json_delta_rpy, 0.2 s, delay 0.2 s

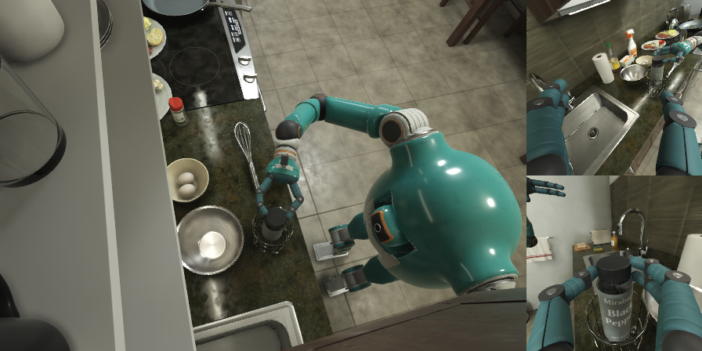R 444 -95 234, 40 92 -3, 92 -40 1, 44, tips 0 -30 145, 12 29 146, -12 31 146. L 342 266 392, 73 -60 -32, -68 -66 -31, 126, tips 0 75 145, 12 -74 147, -12 -74 147. Camera 569 113 1011, -14 -37 -92, -97 25 4

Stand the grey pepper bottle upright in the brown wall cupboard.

{"right": {"position": {"x": 0.1, "y": 0.0, "z": 4.3}, "grip": 0.23}}
